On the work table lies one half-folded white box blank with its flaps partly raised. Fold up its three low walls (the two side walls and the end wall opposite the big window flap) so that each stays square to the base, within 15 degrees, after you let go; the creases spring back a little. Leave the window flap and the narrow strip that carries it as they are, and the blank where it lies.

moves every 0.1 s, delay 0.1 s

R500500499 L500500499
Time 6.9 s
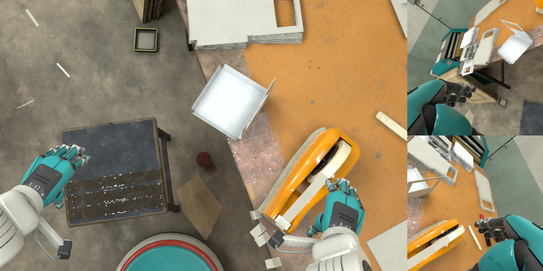C581 R542638249500600500543500590063t510492581i514569582m503570583r492570580l481569568e561631195 L454637259500600500457500410064t510508581i514431582m503430583r492430580l481431568e402625221

R500499499 L500501499
Re498502502 L500504499e501502500
R500498498e498505503 L500508499e502507500
Re497507505 L500512499e502511501
Re496508505 L500515499e502515502
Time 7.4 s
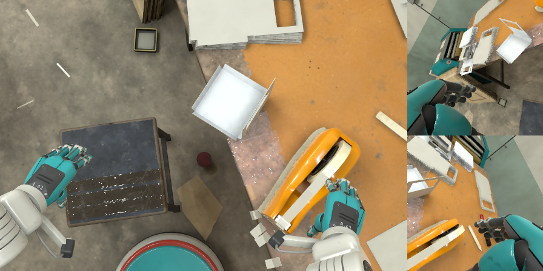C581 R543638249500600500543500590063t510492581i514569582m503570583r492570580l481569568e560632196 L454641259500600500457500410064t510508581i514431582m503430583r492430580l481431568e402628221

Re495509506 L500517499e502518502
Re494510506 L500519498e502520503
Re493509506 L500519498e502520503
Re493509506 L500518498e502519503
R500500498e493509506 L499517499e502518502
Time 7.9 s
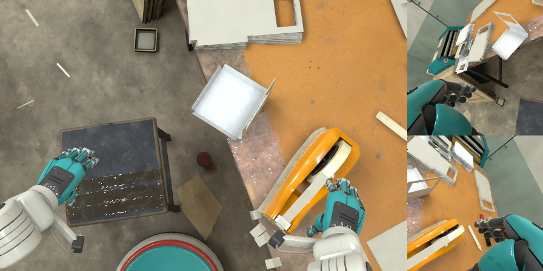C581 R542638249500600500543500590063t510492581i514569582m503570583r492570580l481569568e557637199 L454651259500600500457500410064t510508581i514431582m503430583r492430580l481431568e402639222

Re494508505 L499515498e501516502
R500501499e495506504 L500511498e501512502
Re497504503 L500507498e501507501
hold
hold
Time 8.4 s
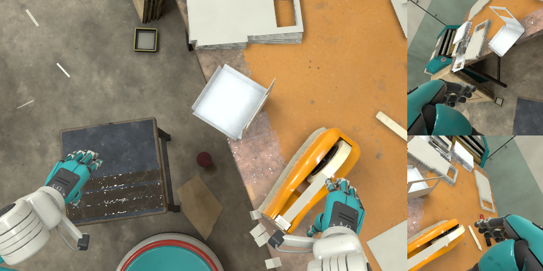C581 R542638249500600500543500590063t510492581i514569582m503570583r492570580l481569568e555639200 L454656259500600500457500410064t510508581i514431582m503430583r492430580l481431568e402645222

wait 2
Lt502499500i500499500
Lt518488502i501496498m500496500r500499500
Lt535469495i502485492m500487497r499493497l499498499
Lt537450482i503478486m500476490r498484492l497495496
Lt517441470i503480485m500478489r497481489l494491492
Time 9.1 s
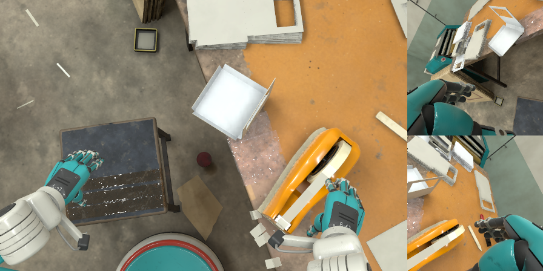C581 R542638249500600500543500590063t510492581i514569582m503570583r492570580l481569568e555639200 L454656259500600500457500410061t528497583i515427580m503425582r492428580l481431567e402645222

Lt495452472i502489491m500485491r498483488l493490490
Lt485472484m500491493l495493493
Lt492491495i500499499m500496496
Lt496501502i496511509m500508506r500502502
Lt495511507i494532518m500539514r501522513l501509506
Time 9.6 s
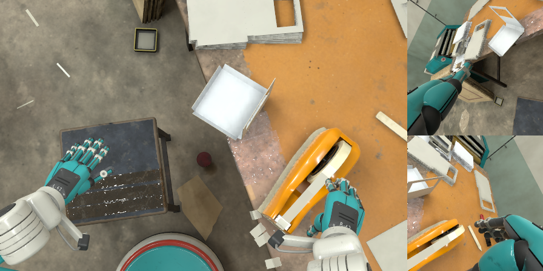C581 R542638249500600500543500590063t510492581i514569582m503570583r492570580l481569568e555639200 L454656259500600500457500410020t541434551i517408567m503400569r489406566l474422560e402645222

Lt489520508i495550515m501564497r503554507l505535508
Lt482527502i498549506m501558474r504562480l510550491
Lt480526496i500531499r503543466l509541473
Lt486518496i500511498m500508482r502515471
Lt493509497i500503499m501501493l503502486
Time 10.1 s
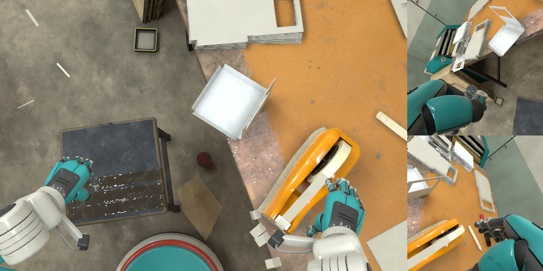C581 R542638249500600500543500590063t510492581i514569582m503570583r492570580l481569568e555639200 L454656259500600500457500410000t520464556i512467583m503471554r493473550l484474549e402645222

Lm501501496l501500496
Rt502501500i500501500 Lt499501499r500500499l500500497
Rt518512502i501504498m500504500r500501500 Lt498501499i500501500m500500499
Rt535531495i502515492m500513497r499508497l499502499
Rt537550482i503522486m500524490r498517492l497505496
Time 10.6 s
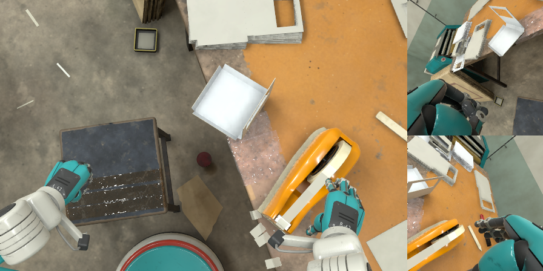C581 R542638249500600500543500590063t515495582i514570582m503571583r492570580l481569568e555639200 L454656259500600500457500410000t515470554i512468582m504472549r494473544l485475540e402645222

Rt517559470i503520485m500522489r497519489l494509492
Rt494549472i502511491m500515491l493510490
Rm500509493r499507494l495507493
Rt492509495i500501499r500504497
Rt496499502i496489509m500492506r500499501
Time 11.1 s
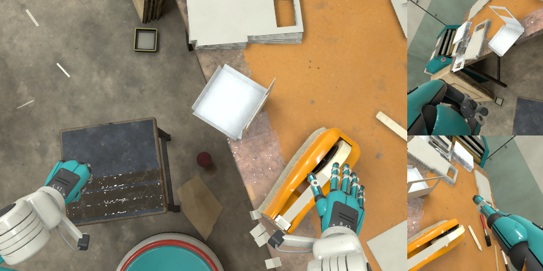C581 R542638249500600500543500590021t543564551i517592567m502599570r489591569l475578560e555639200 L454656259500600500457500410000t514470553i512468582m504471549r493473544l485475539e402645222

Rt496489507i494468518m500458514r501477512l501492506
Rt490480508i495450515m501434496r503445504l505465508
Rt482473504i498451506m502442472r504439478l510450491
Rt480474497i500470499m500470468r504459465l509459473
Ri499492499m500493483r502487472
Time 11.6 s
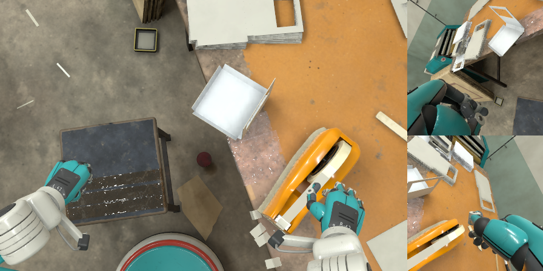C581 R542638249500600500543500590000t526544558i512538584m503531561r493531563l480532562e555639200 L454656259500600500457500410000t514470553i512468582m504471549r493473544l485475539e402645222

Ri500497499m500499495l503498486
Rt495495497i499500500m500500497
Ri499503501r500500499l500500497
Rt497499498i500501500 L499499502500500497500
Rt499499499 L496498508500500492500
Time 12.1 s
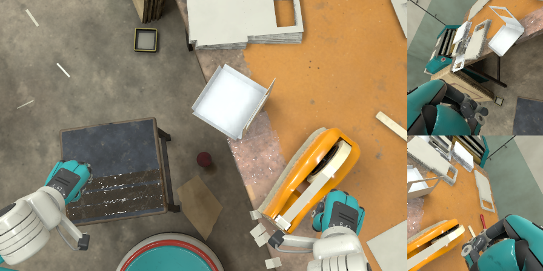C581 R542638249500600500543500590000t516530555i511531582m504529549r494526544l485526541e555639200 L454656259500600500457500410000t514470553i512468582m504471549r493473544l485475539e402645222

Rt499500499i500501500 L493497516499500486500e496515507
Rt499500499i499500500 L491498524499500481500e495521509
Ri500499500 L490501532499499477500e496529516
Ri500501500 L491507539498500475500e500534523
L496515545497501474500
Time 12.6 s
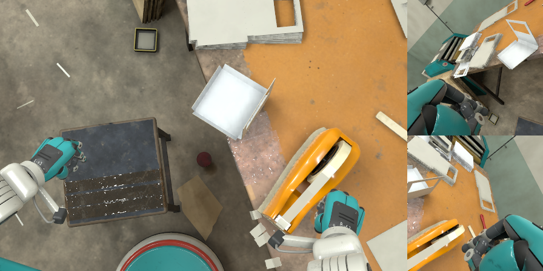C581 R542638249500600500543500590000t514529554i512530582m504529549r494526544l485526539e555639200 L451656272532595498459511409000t514470553i512468582m504471549r493473544l485475539e400659229

L504523550497502476500e512540532
L516531551496503479500e521537536
L531537549496504484500e530534537
L546537543498506490500e539526539
L557536536500507496500e544517536
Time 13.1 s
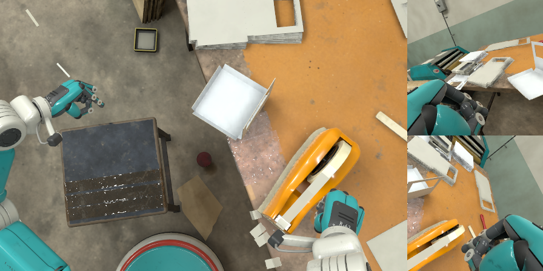C581 R542638249500600500543500590000t514529554i512530582m504529549r494526544l485526539e555639200 L459670298564576488460520411000t514470553i512468582m504471549r493473544l485475539e412676247

L562532527503508502500e547508532
L563526519506509506500e548502527
L558519512507508508500e545497520
L550514506508507509500e540494515
L539509502508506508500e533493510
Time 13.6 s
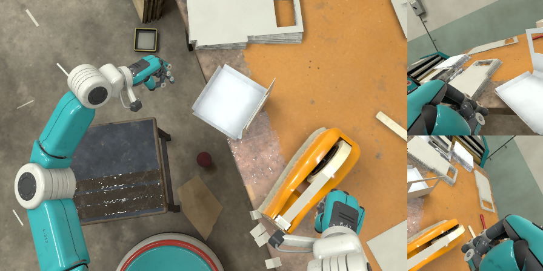C581 R543638249500600500543500590000t514529554i512530582m504529549r494526544l485526539e555639200 L487684310558580484447522418000t514470553i512468582m504471549r493473544l485475539e430677258

L528505501507504506500e525494506
L516502499505502504500
L506500498
hold
hold
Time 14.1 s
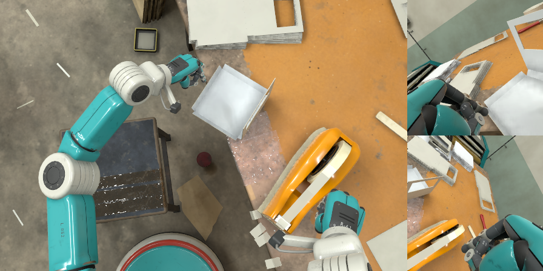C581 R542638249500600500543500590000t514529554i512530582m504529549r494526544l485526539e555639200 L500687311549587489439524424000t514470553i512468582m504471549r493473544l485475539e440675261

hold
hold
L500499497
L499498496
hold
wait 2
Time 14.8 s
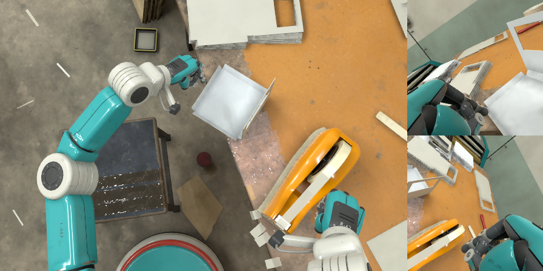C581 R542638249500600500543500590000t514529554i512530582m504529549r494526544l485526539e555639200 L500687311549587489440524424000t514470553i512468582m504471549r493473544l485475539e439675261

R488502504502500500500e497498503 L503500499
R475506511504499499500e493495504 L505501499
R465512517505499499500e490496508 L506502500
R460517519505499499500e487500515 L507503499500501500500
R459522520505499500500e486504520 L507503499
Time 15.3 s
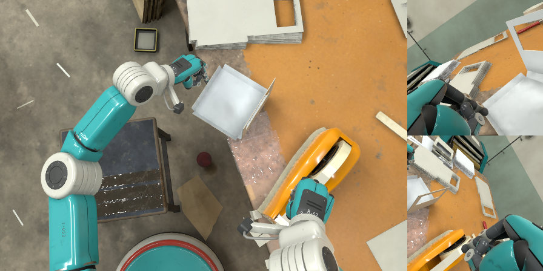C581 R529643256502600506542494590000t514529554i512530582m504529549r494526544l485526539e551637203 L502688311549587488439524424000t514470553i512468582m504471549r493473544l485475539e442675261

R461526521506498500500 L507504499
R464530521506498500500 L507505498
R467533520505499499500 L506506497
R471536520505499499500 L506506497
R474539521505499500500 L506506497
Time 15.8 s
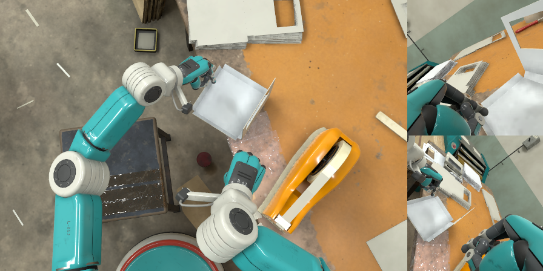C581 R511659268503599515540485590000t514529554i512530582m504529549r494526544l485526539e543642214 L506691311549587488439524425000t514470553i512468582m504471549r493473544l485475539e445676261

R479541521505499500500 L505506497
R484543521505499499500 L505506497
R489544521506499499500 L505506497
R493544521506498500500 L505506497
R499542520505498500500 L505506497
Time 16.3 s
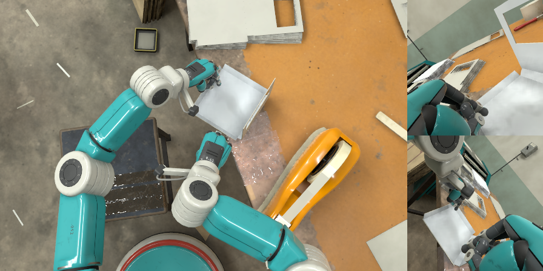C581 R503682280503597524538476589000t514529554i512530582m504529549r494526544l485526539e538653222 L509694311549587488439524425000t514470553i512468582m504471549r493473544l485475539e447678261

R503538518505499499500 L504506497
R505531514 L503504497
R505522510 L502503497
R504511505 L502501497
hold
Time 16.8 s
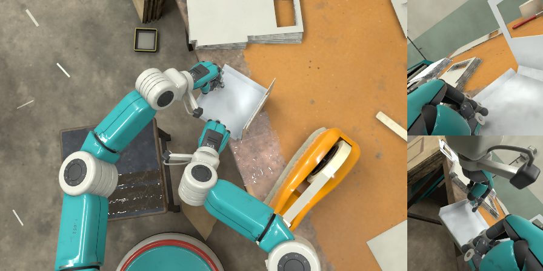C581 R505696288504596528537472589000t514529554i512530582m504529549r494526544l485526539e537661225 L510697311549587488439524425000t514470553i512468582m504471549r493473544l485475539e448679261

R501500499
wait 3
R500498498
R500498497
hold
hold
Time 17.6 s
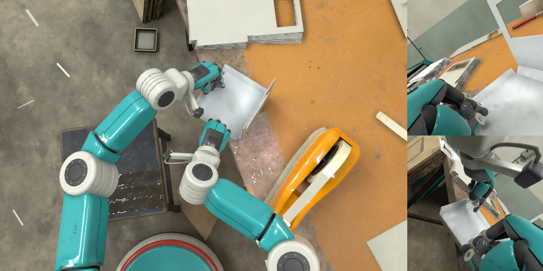C581 R505696288504596528537472589000t514529554i512530582m504529549r494526544l485526539e537662225 L510697311549587488439524425000t514470553i512468582m504471549r493473544l485475539e448679261

hold
R501503497 L499505494
R502507497 L499510492501499501500
R502508498500500501500 L500510494
R502507499 L500507497
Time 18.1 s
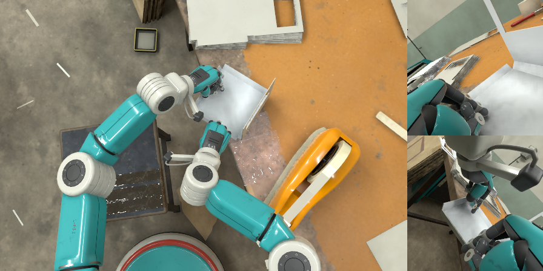C581 R505699287504596528537472589000t514529554i512530582m504529549r494526544l485526539e537663225 L510700310548587489439524424000t514470553i512468582m504471549r493473544l485475539e446681261

R503503501 L500504497
R504500504 L500503497
R504498505
R504497504
R503496503i500502501
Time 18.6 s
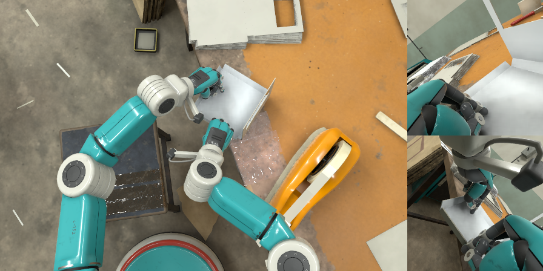C581 R507699289503596528537472589000t514528554i512529581m504529549r494526544l485526539e537664225 L510701309548587489440525424000t514470553i512468582m504471549r493473544l485475539e446681260

R502497502
R502498501i499503501
R501499500 Li499501500
Ri499503501
Ri499503501 L500503498
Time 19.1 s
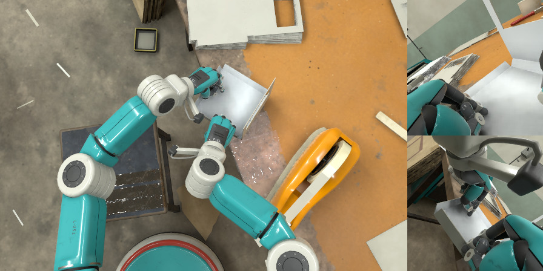C581 R508699290503596528537472589000t514529554i512529581m504529549r494526544l485526539e537664225 L510701309549587489439525424000t514470553i511468582m504471549r493473544l485475539e446681260

hold
R500498498i499504501
R499495496 Li500502499
R499493497i499504501 L501501499500498500500
R500493499i500502501 L502497501500494499500
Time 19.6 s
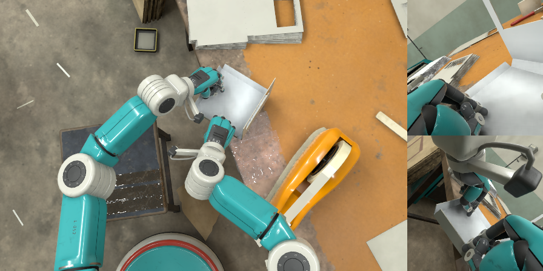C581 R507697290503596528537472589000t514529554i511531582m504529549r494526544l485526539e537663225 L510701310549587490440525424000t514470553i511468582m504471549r493473544l485475539e446681261

R501494500i500501500 L502493503500491499500i500502499
R502495500 L502490503500490499500
R503496501500499498500 L504490505501490499500
R503498503499498496500 L506493509501490499500
R504499504499497494500 L508496513500490499500
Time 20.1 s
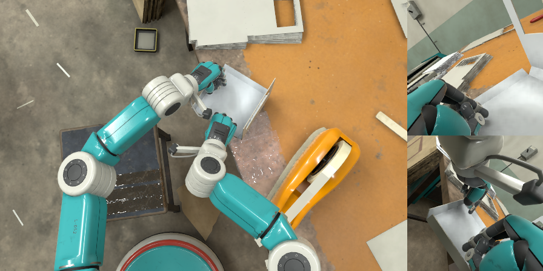C581 R508695291505596528535472589000t514529554i511532582m504529549r494526544l485526539e537662225 L512698313551586498453526416000t514470553i512470581m504471549r493473544l485475539e447679261

R505500505499496493500 L508497514500490498500
R506501506499496492500 L508498512501489499500
R506503507499496492500 L507501509501489499500
R506504508499496493500 L506503507501490499500
R507504508498497493500 L505504506500490499500
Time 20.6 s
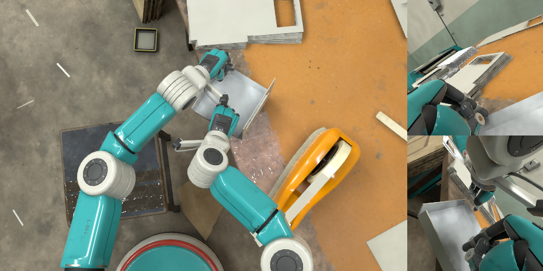C581 R511697296517595526525470592000t514529554i511532582m504529549r494526544l485526539e533662226 L516698322553585509472527408000t514470553i512470581m504471549r493473544l485475539e458677261

R506505507498497493500e491510504 L504504503500490498500
R504506504499496493500e494511503 L502504499501490498500
R502506502499496493500e495511502 L500504496501490499500
R501506501499496493500e494511503 L499503495501489499500
R501506500499497494500e494510503 L498502494499491499500
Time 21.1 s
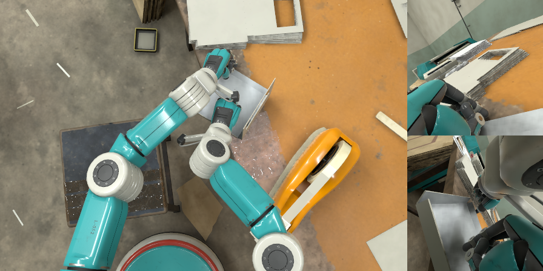C581 R513699299526593525516470594000t514529554i511532582m504529549r494526544l485526539e531665227 L518700323553583518488528405000t514470553i512470581m504471549r493473544l485475539e460678260

R501504499e496509502 L496500492495496500500
Ri499502501 L495498491493499500500
R501503498 L495496491492500500500i500499501
Ri500501501 L496496492493500501500
Ri500499500 L497497493494500501500
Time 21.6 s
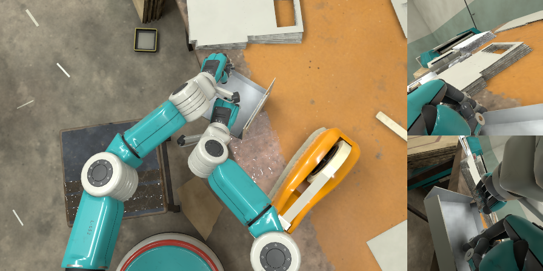C581 R513700299530592525512470595000t514529554i511532582m504529549r494526544l485526539e530668227 L516699320552584513494519402000t514470553i511466583m504471549r493473544l485475539e458678260

Ri500499500 L498498495i500503499
L499498497498500500500
Ri500501500 Li500503499
hold
L499499497
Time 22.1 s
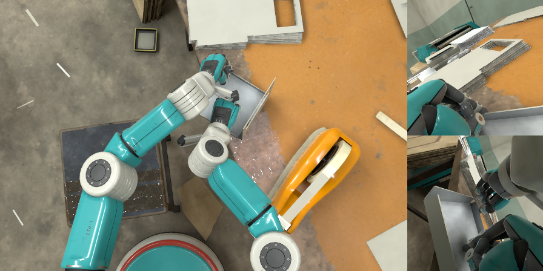C581 R513701299530592525512470595000t514529554i512531582m504529549r494526544l485526539e530668227 L515699320551585509494514401000t514470553i511467583m504471549r493473544l485475539e458677261

Ri500499500
hold
Ri500500501 Li500503499
Ri500502501
L500497499
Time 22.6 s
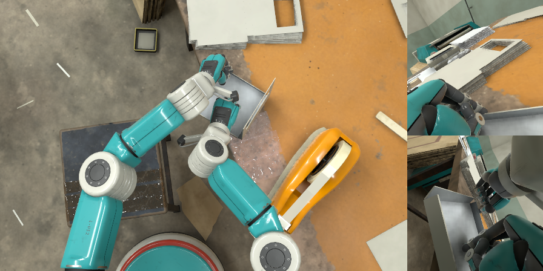C581 R513700299530592525512470595000t514529554i511531582m504529549r494526544l485526539e530668227 L515699319551585509494514401000t514470553i511468582m504471549r493473544l485475539e457677261

L501495501
L500492501501504500500i500503499
L496491499502511501500
L486492494503516501500i500499500
L473495488503518500500e465503503
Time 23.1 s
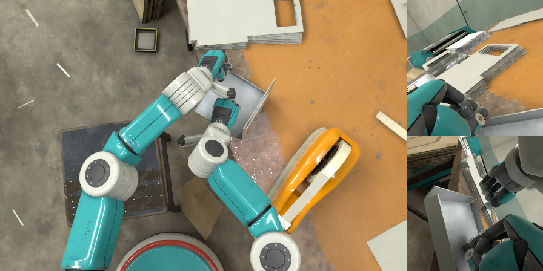C581 R513700299530592525512470595000t514529554i512531582m504529549r494526544l485526539e530668227 L514696320551586505484515402000t514471553i512470582m504471549r493473544l485475539e458676261

L466500483503518500500
L467505482503517501500
Ri499502500 L477509485503517501500
L489511490502518501500
L498509494502514501500
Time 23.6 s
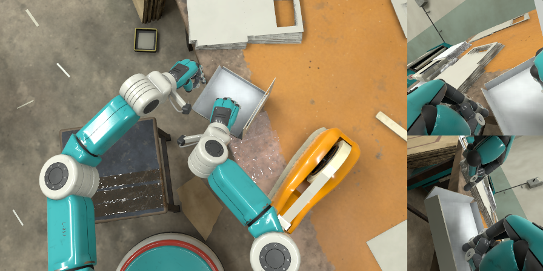C581 R513700299530592525512470595000t514529554i511532582m504529549r494526544l485526539e530668227 L500699313550586492451520415000t514471553i512470582m504471549r493473544l485475539e439680260

Ri499504501 L504503495
Ri500501501 L505499495501502500500
L505497495
L505497495
Ri500501500 L505497495
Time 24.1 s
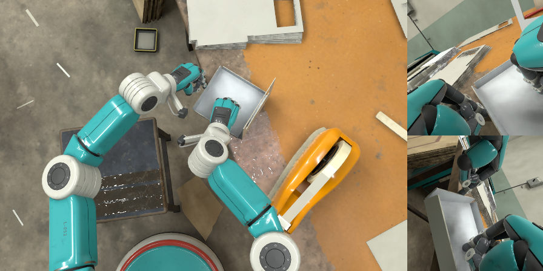C581 R513700299530592525512470595000t514529554i511532582m504529549r494526544l485526539e530668227 L501699311549586490446521419000t514471553i512470582m504471549r493473544l485475539e440680260

hold
hold
hold
L501499498
L500497499
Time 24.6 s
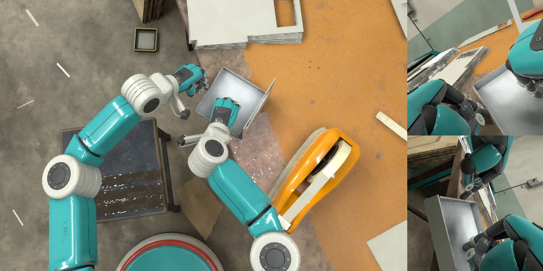C581 R513700299530592525512470595000t514529554i511532582m504529549r494526544l485526539e530668227 L502699311549586490446521419000t514471553i512470582m504471549r493473544l485475539e440680260

Ri499500500 L497495500
R501497497 L494490500
R500489497i500499500 L490484500
R496477492i500498500e501494500 L485476499
R489468484i500499500e503488498 L480469497
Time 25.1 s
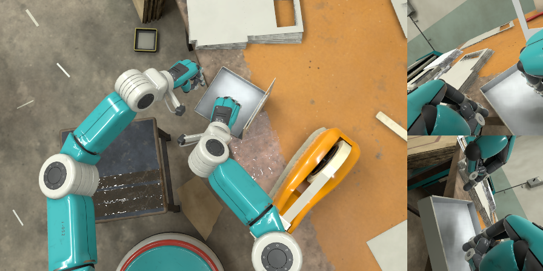C581 R513698299529592525513471595000t514529554i511532582m504529549r494526544l485526539e531667227 L499694312549586490446521418000t514471553i512470582m504471549r493473544l485475539e439679260

R482466478 L478468495
R477468473 L480471494
R478475474 L485479494
R483484478 L490486494
R489492486 L495493495
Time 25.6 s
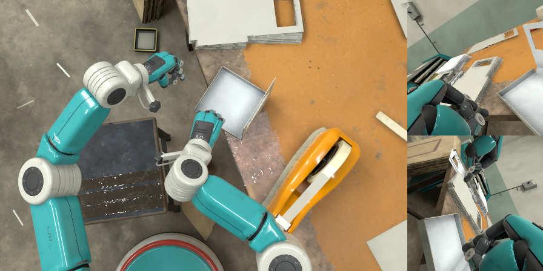C581 R503682287529592525513470595000t514529554i511531582m504529549r494526544l485526539e531657226 L489680310549586490446521419000t514471553i512470582m504471549r493473544l485475539e432673259

R495496493 L498497497
hold
hold
hold
hold
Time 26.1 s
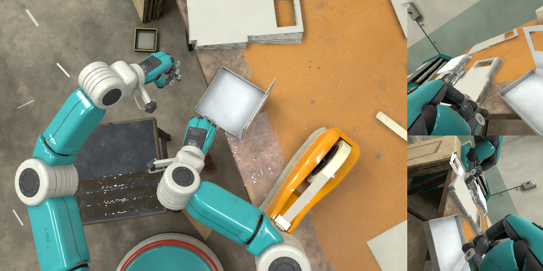C581 R501681285529592525513470595000t514529554i511531582m504529549r494526544l485526539e531657226 L489679310549586490446521419000t514471553i512470582m504471549r493473544l485475539e431672259

L501499498
hold
hold
hold
hold
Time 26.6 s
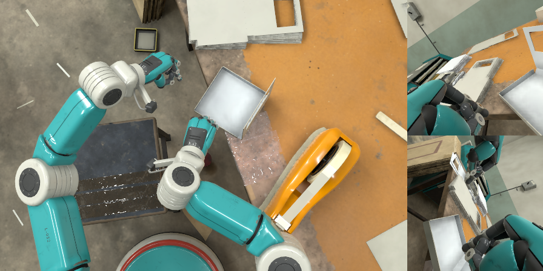C581 R501681285529592525513471595000t514529554i511531582m504529549r494526544l485526539e531657226 L489679310549586490446521419000t514471553i512470582m504471549r493473544l485475539e431672259

done
